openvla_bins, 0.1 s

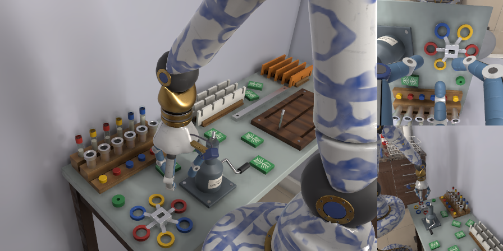R -28 108 733, -4 81 59, -95 15 -27, 45, tips 0 -36 146, 24 14 145, -24 14 145. Base. Camera 653, 5 -81 -58

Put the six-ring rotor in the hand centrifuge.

120 142 134 128 131 130 93 128 127 129 131 130 129 125 130 129 128 128 128
